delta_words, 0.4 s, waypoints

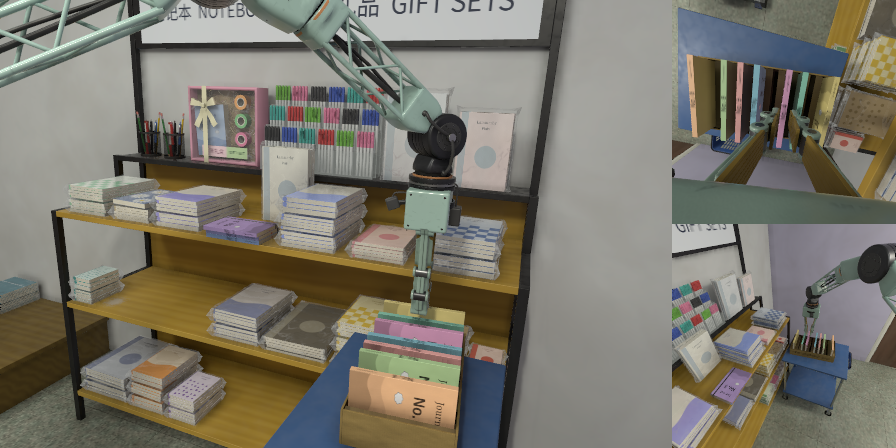R 189 397 904, -1 100 0, 29 0 96, 21. Base. Camera 590, 1 26 97, 100 -4 0

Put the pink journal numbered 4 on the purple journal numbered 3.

R down 46 near 1 tipaway 0 B500500500
